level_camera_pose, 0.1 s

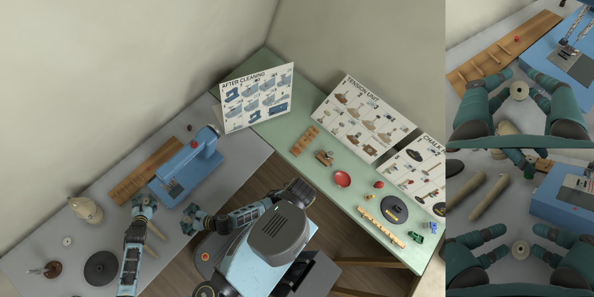R -40 1255 169, -80 57 19, 23 0 97, 33, tips 19 -25 109, 19 25 109, -19 24 109, -19 -25 109. L -209 1222 244, -2 64 76, 100 0 3, 21, tips 19 19 131, 19 -18 130, -19 -22 132, -19 22 132. Base. Camera 1290, 11 92 38, 99 -12 0
R490814292420557519523500597033t500500500i500500500m500500500r500500500 L448806311498564576600500503021t500500500i500500500m500500500r500500500 B500500500

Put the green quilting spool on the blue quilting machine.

L448804311498565576600500503022i500499500m500505499r500494499
